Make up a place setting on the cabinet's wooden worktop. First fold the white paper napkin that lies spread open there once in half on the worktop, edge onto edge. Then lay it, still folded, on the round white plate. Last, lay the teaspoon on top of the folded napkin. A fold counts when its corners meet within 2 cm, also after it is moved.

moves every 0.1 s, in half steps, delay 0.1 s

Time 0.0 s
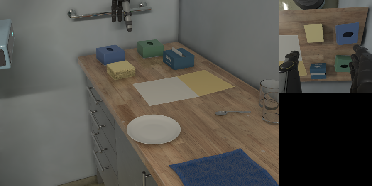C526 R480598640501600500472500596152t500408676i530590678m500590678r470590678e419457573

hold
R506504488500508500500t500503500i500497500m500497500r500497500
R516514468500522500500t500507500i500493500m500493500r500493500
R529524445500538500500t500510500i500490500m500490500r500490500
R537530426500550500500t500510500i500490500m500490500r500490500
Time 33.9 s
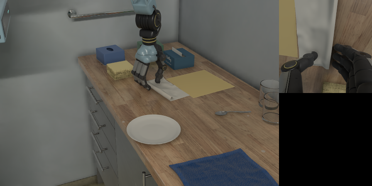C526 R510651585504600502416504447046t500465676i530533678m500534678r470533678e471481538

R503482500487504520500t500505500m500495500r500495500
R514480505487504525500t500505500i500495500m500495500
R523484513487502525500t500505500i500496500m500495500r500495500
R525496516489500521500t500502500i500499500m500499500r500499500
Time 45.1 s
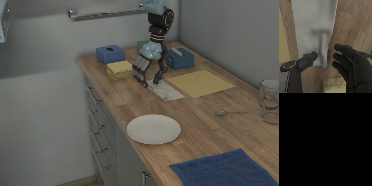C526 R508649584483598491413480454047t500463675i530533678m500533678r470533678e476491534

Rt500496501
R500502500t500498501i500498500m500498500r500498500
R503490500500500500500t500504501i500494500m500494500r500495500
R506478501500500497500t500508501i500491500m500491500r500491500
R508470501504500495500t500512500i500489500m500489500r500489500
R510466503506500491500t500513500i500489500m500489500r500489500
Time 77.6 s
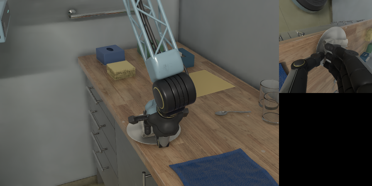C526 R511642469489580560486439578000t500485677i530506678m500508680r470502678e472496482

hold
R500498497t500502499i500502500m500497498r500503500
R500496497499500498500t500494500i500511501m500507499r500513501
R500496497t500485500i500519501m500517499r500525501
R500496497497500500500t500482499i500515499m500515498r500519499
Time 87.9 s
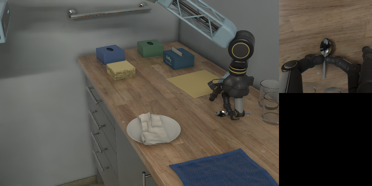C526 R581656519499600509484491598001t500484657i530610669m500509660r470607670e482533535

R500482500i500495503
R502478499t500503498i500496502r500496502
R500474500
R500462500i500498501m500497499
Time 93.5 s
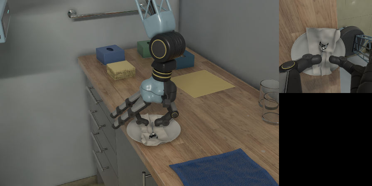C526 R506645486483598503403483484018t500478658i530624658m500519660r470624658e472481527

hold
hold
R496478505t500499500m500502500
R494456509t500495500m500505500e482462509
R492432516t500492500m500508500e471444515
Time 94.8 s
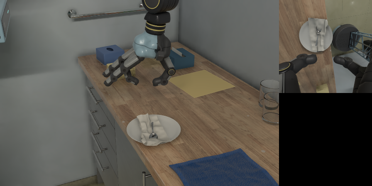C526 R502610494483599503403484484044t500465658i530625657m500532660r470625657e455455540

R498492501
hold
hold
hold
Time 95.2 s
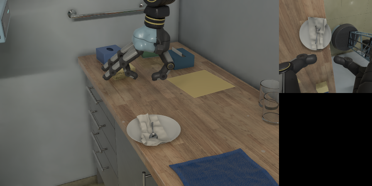C526 R501607495483598503403483484045t500465658i530625657m500533660r470625657e454453541

hold
R500500500
hold
hold
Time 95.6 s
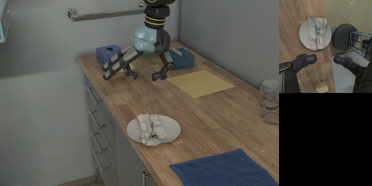C526 R501607495482598503403483484045t500465658i530625657m500533660r470625657e454453541

hold
hold
hold
hold
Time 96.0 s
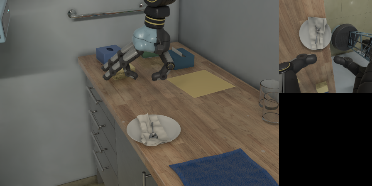C526 R501607495482598503403483484045t500465658i530625657m500533660r470625657e454453541

done
